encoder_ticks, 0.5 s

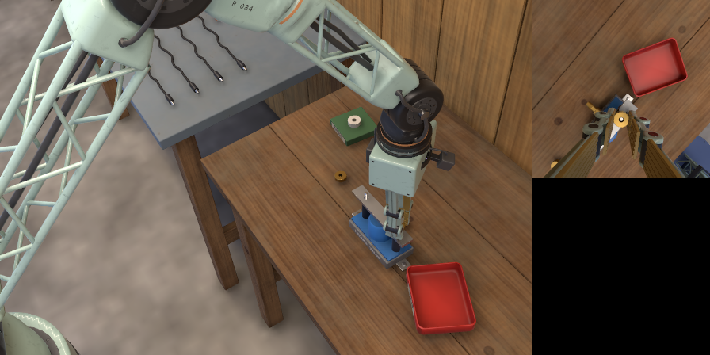R joints 8 40 103 0 37 -131, 791 -102 125, 0 0 -100, -84 -55 0, 25. Torso joints 161. Camera 313 -652 1140, 24 60 -76, 86 -50 -12
2135,2498,3224,2049,2470,559,25,161

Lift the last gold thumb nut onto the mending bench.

2135,2496,3223,2048,2473,196,15,161
